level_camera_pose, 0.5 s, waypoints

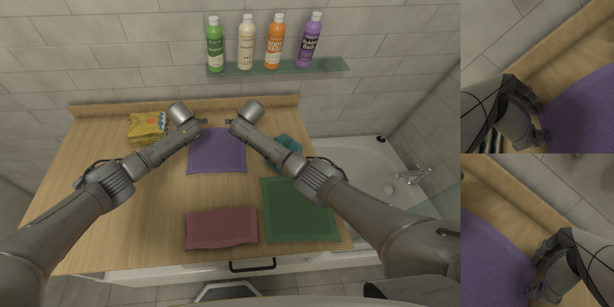R 55 704 659, 1 100 0, -7 0 100, 35, tips 14 25 134, 25 76 135, 7 77 136, -11 77 131. L -174 705 650, -1 100 0, 10 0 -99, 36, tips 14 -25 134, 25 -77 135, 6 -77 135, -11 -78 131. Base. Head -5 52. Camera 1588, 0 80 60, 100 0 0
R514676415501600500493500600035t500500500i500500500m500500500r500500500 L456676412499600500510500401036t500500500i500500500m500500500r500500500 B500500500 E500500

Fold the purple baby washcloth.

R513677415500600500492500600035i500500501 L457677413499600501510501400036
